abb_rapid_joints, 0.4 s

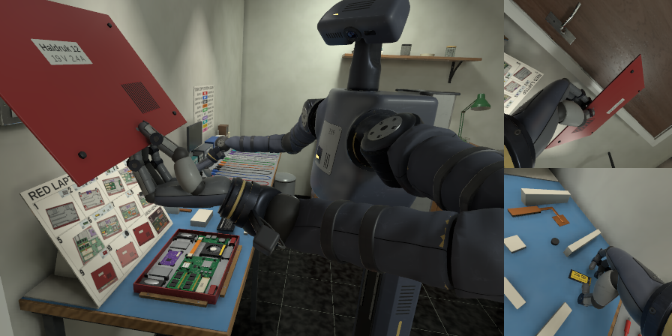R joints -4 63 7 74 82 -52 -31, 469 -601 24, 0 1 -100, 99 11 0, 19, tips 17 23 106, 17 70 108, 7 43 74, -10 40 66, -22 39 60. L joints 47 90 -67 139 -55 -55 -60, 482 321 443, 49 -14 86, -86 3 50, 0, tips 15 -41 123, 21 -54 125, 3 -51 125, -12 -49 117, -28 -53 108. Torso joints 707. Base. Camera 384 724 522, -11 -95 -29, -99 10 4
T_ROB_R: MoveAbsJ [-4.2,62.7,7.4,74.0,81.8,-52.2,-30.8], vmax, fine, tool0;
T_ROB_R: g_MoveTo 18.8;
T_ROB_R: Set_thumb [16.8,23.1,106.0];
T_ROB_R: Set_index [17.0,70.4,107.8];
T_ROB_R: Set_middle [6.6,43.4,73.8];
T_ROB_R: Set_ring [-10.2,40.0,66.2];
T_ROB_R: Set_little [-21.7,39.4,59.9];
T_ROB_L: MoveAbsJ [47.5,90.5,-66.7,139.2,-54.6,-54.6,-60.5], vmax, fine, tool0;
T_ROB_L: g_MoveTo 0.0;
T_ROB_L: Set_thumb [15.2,-41.4,123.4];
T_ROB_L: Set_index [20.7,-53.6,124.8];
T_ROB_L: Set_middle [3.5,-50.7,124.9];
T_ROB_L: Set_ring [-11.7,-48.9,117.4];
T_ROB_L: Set_little [-27.5,-53.2,108.2];
Set_torso [707.0];
Set_base [0.0,0.0,0.0];

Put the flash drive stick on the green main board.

T_ROB_R: MoveAbsJ [0.3,61.2,5.4,68.9,86.4,-56.1,-45.7], vmax, fine, tool0;
T_ROB_R: g_MoveTo 19.2;
T_ROB_R: Set_thumb [16.7,22.9,106.0];
T_ROB_R: Set_index [17.0,71.0,107.7];
T_ROB_R: Set_middle [6.6,43.4,73.9];
T_ROB_R: Set_ring [-10.3,40.7,65.3];
T_ROB_R: Set_little [-21.5,39.4,60.0];
T_ROB_L: MoveAbsJ [47.5,90.5,-66.7,139.2,-54.8,-54.8,-60.4], vmax, fine, tool0;
T_ROB_L: Set_thumb [18.3,-80.4,98.4];
T_ROB_L: Set_index [19.2,-30.6,112.8];
T_ROB_L: Set_middle [5.5,-35.5,115.9];
T_ROB_L: Set_ring [-12.5,-48.0,117.0];
Set_base [0.2,0.0,0.0];
